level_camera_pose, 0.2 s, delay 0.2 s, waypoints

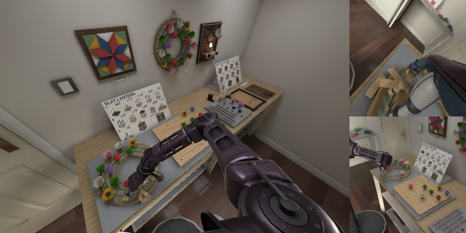R -166 633 163, 0 100 1, -80 0 -60, 75, tips 12 -5 104, 20 85 105, 5 81 105, -9 35 49, -18 34 44. Base. Head -26 44. Camera 709, 0 70 72, 100 0 0
R459658291500600501420500440075t500500500i500500500m500500500r500500500l500500500 B500500500 E500500

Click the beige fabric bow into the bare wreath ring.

R458659291500600501420500440067t500503501i500499501m500499500r500500501l501500501
